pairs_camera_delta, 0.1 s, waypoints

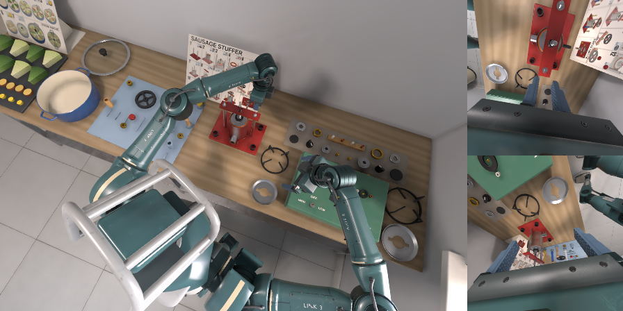R 214 60 789, -29 2 96, -61 76 -20, 110. L 96 -204 908, -2 35 94, 37 -87 33, 25. Base. Camera 1081, 2 -36 -93

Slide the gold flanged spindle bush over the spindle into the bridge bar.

R: position x=+0 y=-1 z=+1 | L: position x=+0 y=-1 z=-1 rotation rx=+0.0 ry=+0.1 rz=+0.5 | base forward=+0 left=+0 turn_left=+0.0
